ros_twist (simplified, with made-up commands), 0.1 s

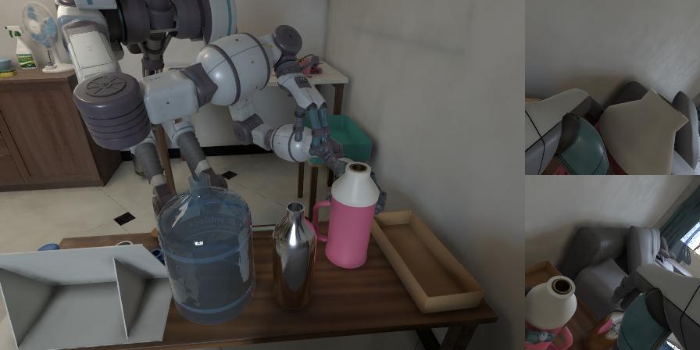R 659 137 377, 9 -6 -99, 96 -28 10, 88, tips 21 4 154, 29 112 155, 5 113 155. L 748 248 188, 53 -78 -34, -83 -56 -1, 112, tips 21 11 152, 29 -122 156, 5 -120 155. Camera 1177 -389 696, -70 51 -50, 60 80 -2

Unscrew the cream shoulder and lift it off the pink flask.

right_twist: {linear: {x: 0.089, y: 0.089, z: 0.021}, angular: {x: 0.08, y: 0.10, z: -1.06}}
right_gripper: {position: 0.088}
right_thumb: {thumb_x: 0.000, thumb_y: 0.000, thumb_z: 0.000}
right_index: {index_x: 0.000, index_y: 0.000, index_z: 0.000}
right_middle: {middle_x: 0.000, middle_y: 0.000, middle_z: 0.000}
left_twist: {linear: {x: 0.000, y: 0.001, z: 0.000}, angular: {x: 0.00, y: 0.00, z: 0.00}}
left_gripper: {position: 0.097}
left_thumb: {thumb_x: 0.000, thumb_y: 0.000, thumb_z: 0.000}
left_index: {index_x: 0.000, index_y: 0.000, index_z: 0.000}
left_middle: {middle_x: 0.000, middle_y: 0.000, middle_z: 0.000}
